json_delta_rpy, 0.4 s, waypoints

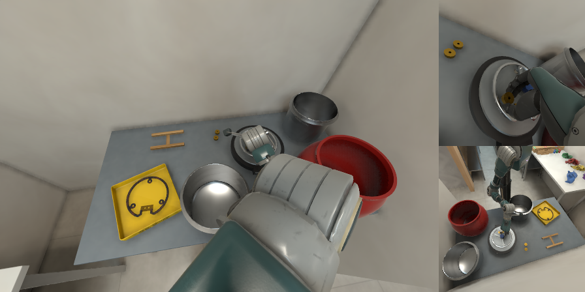R 277 -464 105, -1 1 -100, 40 -91 -1, 18, tips 13 30 124, 23 64 126, 6 62 125, -10 42 57, -22 42 51. Base. Head -48 56. Camera 95 -58 734, 38 -41 -83, -74 -67 0

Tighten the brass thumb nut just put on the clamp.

{"arm": {"position": {"x": 5.4, "y": 3.5, "z": 0.7}, "rotation": {"roll": -0.4, "pitch": -0.6, "yaw": -24.6}, "grip": 0.04, "thumb": {"thumb_x": 9.8, "thumb_y": 15.0, "thumb_z": -4.9}, "index": {"index_x": -1.0, "index_y": -7.8, "index_z": -2.2}, "middle": {"middle_x": -0.1, "middle_y": -5.8, "middle_z": -2.5}, "ring": {"ring_x": 0.0, "ring_y": 1.0, "ring_z": -1.0}, "little": {"little_x": 0.3, "little_y": 0.2, "little_z": -0.7}}, "base": {"forward": 0.1, "left": 0.1, "turn_left": 0.1}, "head": {"pan": 0.1, "tilt": 0.0}}
